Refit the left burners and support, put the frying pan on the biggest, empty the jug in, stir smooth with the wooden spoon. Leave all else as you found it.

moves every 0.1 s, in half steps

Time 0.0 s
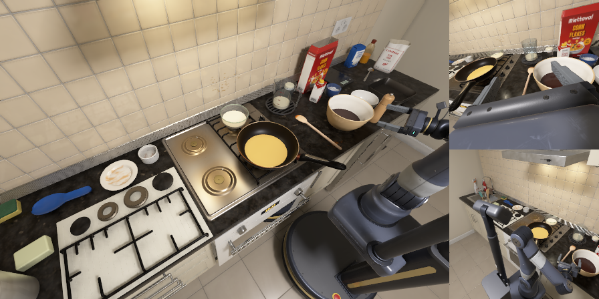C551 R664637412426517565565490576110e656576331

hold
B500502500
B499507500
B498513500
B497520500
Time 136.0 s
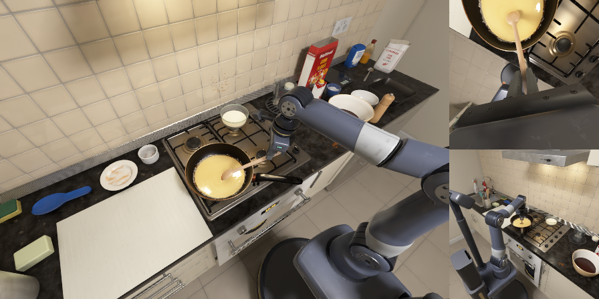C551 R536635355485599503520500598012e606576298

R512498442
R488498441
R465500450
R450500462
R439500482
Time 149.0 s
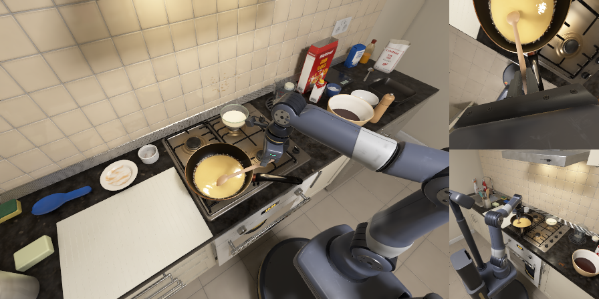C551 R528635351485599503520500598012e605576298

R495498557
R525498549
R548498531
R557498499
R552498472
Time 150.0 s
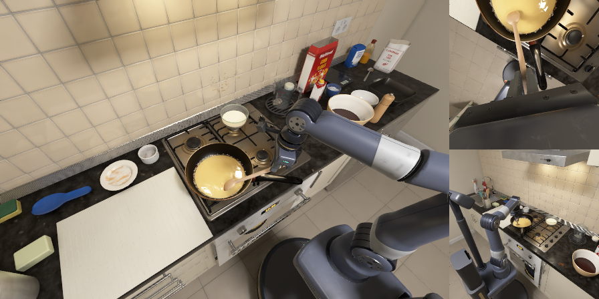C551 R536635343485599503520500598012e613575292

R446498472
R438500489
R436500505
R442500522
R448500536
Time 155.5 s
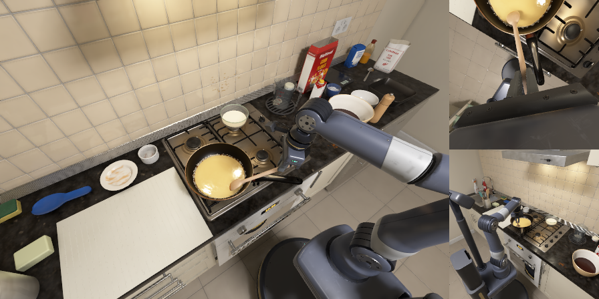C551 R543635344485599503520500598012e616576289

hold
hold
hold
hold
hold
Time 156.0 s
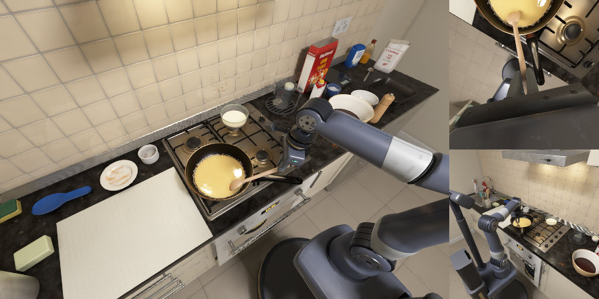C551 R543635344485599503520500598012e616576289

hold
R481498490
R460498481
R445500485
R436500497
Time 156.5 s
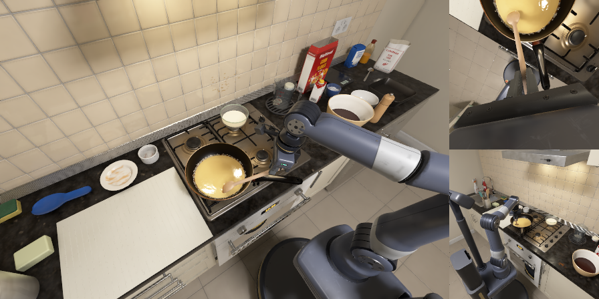C551 R534635342485599503520500598012e613575292

R439500513
R445500530
R458500546
R475500557
R501498559
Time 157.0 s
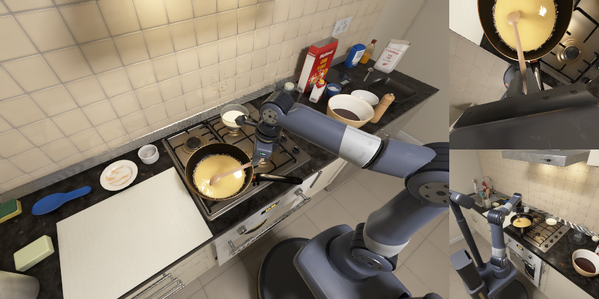C551 R522635352485599502520500598012e600577301

R523498553
R544498535
R557498511
R552498478
R536498454
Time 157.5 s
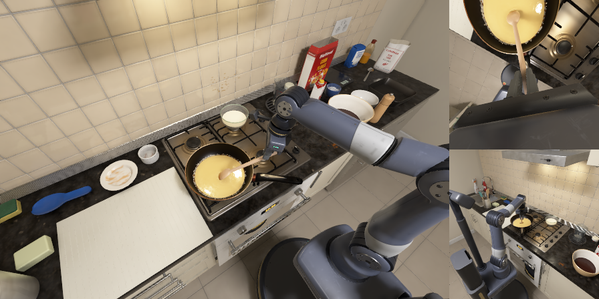C551 R533635355485599503520500598012e604576299

R508498443
R478500445
R457500458
R445500477
R439500496
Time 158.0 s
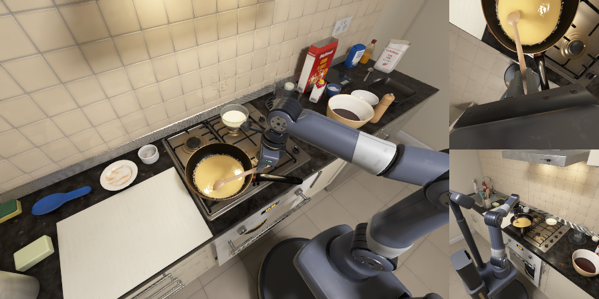C551 R524635345485599503519500598012e605576297

R439500513
R447500532
R457498544
R471498556
R484500562
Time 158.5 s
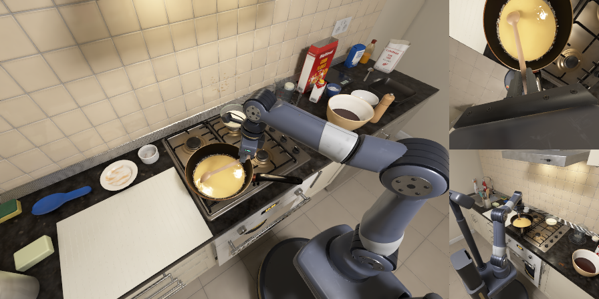C551 R512635356485599502520500598012e591580306

R502500564
R516498563
R535498556
R547498546
R557498530
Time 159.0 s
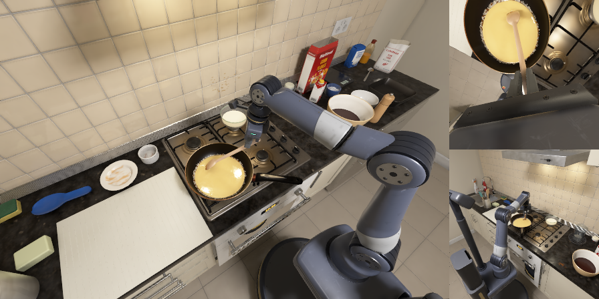C551 R519635371485599503519500598012e590582313

R564498515
R564498495
R562498477
R545498457
R526498445
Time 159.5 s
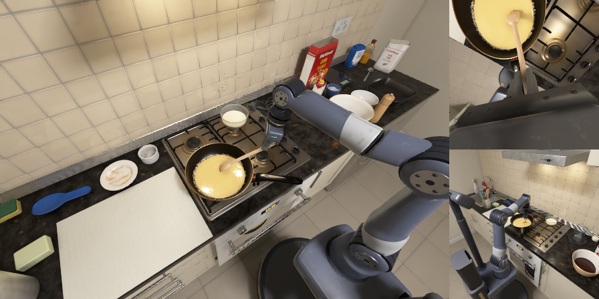C551 R533635365485599503520500598012e600578305

R496498443
R470498454
R453500482
R446500512
R459500539
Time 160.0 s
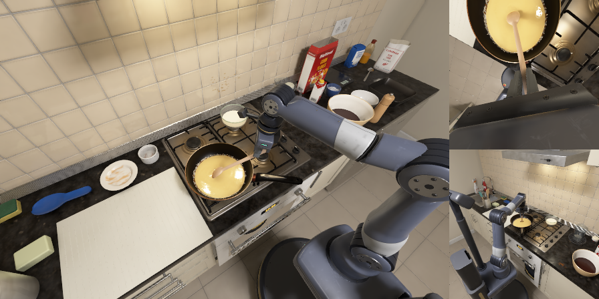C551 R523635360486599503519500598012e598578304

R479500555
R505498561
R526498556
R546498545
R557498530
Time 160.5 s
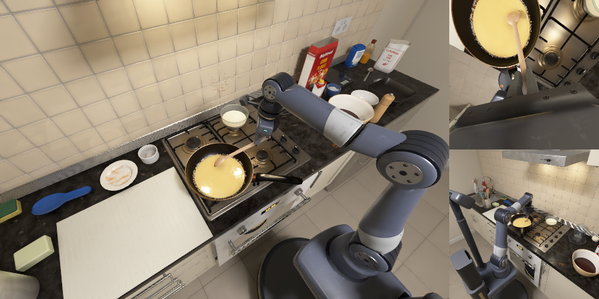C551 R528635375485599503520500598012e594580312

R565498513
R565498496
R563498478
R556498465
R546498453
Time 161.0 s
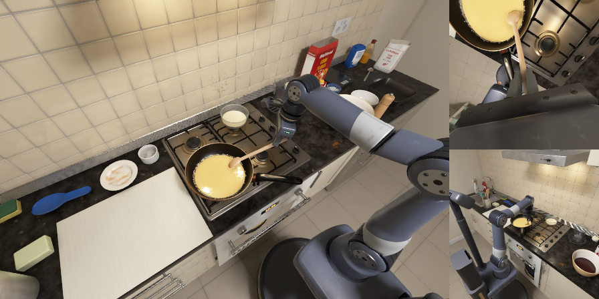C551 R544635370485599503520500598012e604577304

R533498443
R516498438
R501498436
R484498439
R468500447
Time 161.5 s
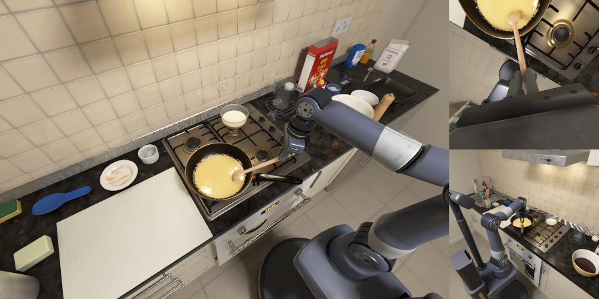C551 R545635354485599503520500598012e612576292

R453500462
R443500478
R441500501
R447498523
R468498544
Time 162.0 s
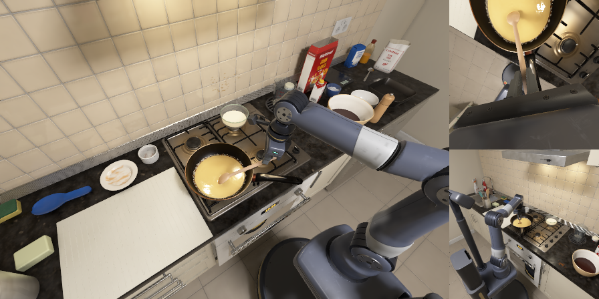C551 R530635353485599503519500598012e606576298

R492500557
R525500549
R550498529
R559498499
R556498474
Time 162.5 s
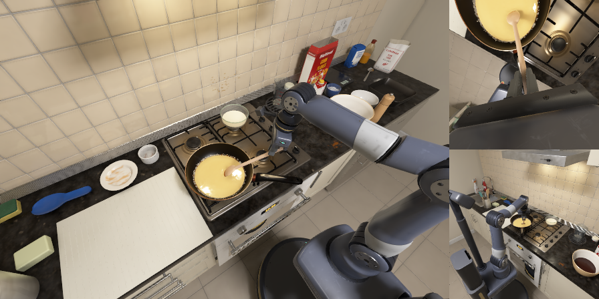C551 R539635360485599503520500598012e606576299

R540498453
R523498442
R502498438
R482498441
R464500448
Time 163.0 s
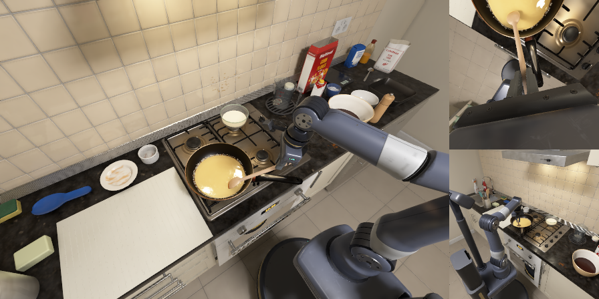C551 R541635345485599503520500598012e615575290

R454500458
R449500472
R452500486
R470500496
hold
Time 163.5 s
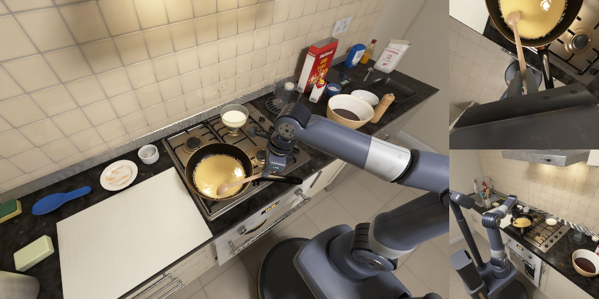C551 R529635339485599503520500598012e610576293

R501498499
hold
hold
R501498501
hold
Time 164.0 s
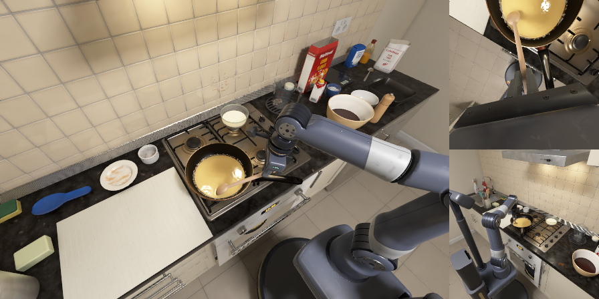C551 R529635339485599503520500598012e610576293

hold
R480500506
R458500512
R449500526
R452500540
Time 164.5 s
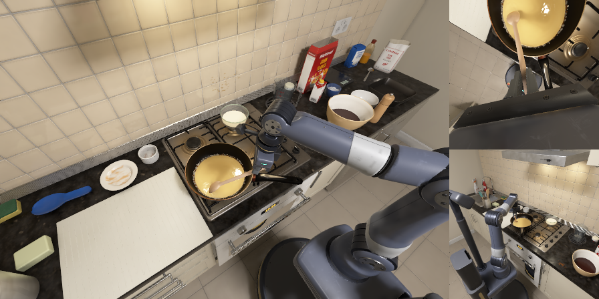C551 R521635343485599503519500598012e603576297

R464500551
R477500558
R496498561
R513498561
R535498550
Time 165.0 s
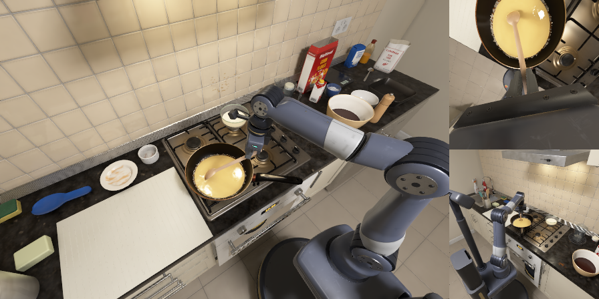C551 R518635359485599502520500598012e594579306

R550500538
R561496512
R561498487
R539498460
R513498446
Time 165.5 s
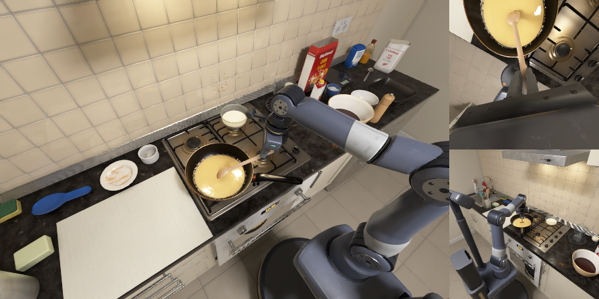C551 R530635357485599503520500598012e602577301

R481498451
R456500465
R443500489
R442500511
R451500533
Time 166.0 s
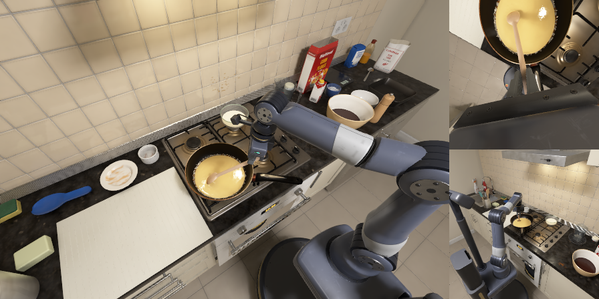C551 R517635353485599503519500598012e597578303

R462500550
R480498561
R497498564
R515498562
R529498556
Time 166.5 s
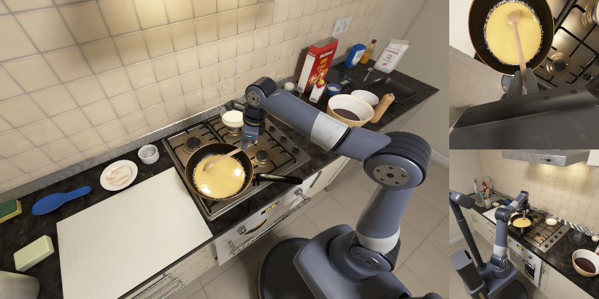C551 R515635369485599503519500598012e588582313

R546498548
R556498538
R562498522
R565498505
R563498487
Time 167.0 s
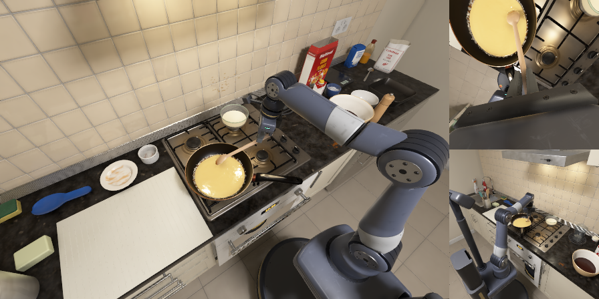C551 R531635376485599503520500598012e595580312

R560498472
R550498457
R536498446
R512498439
R491498441
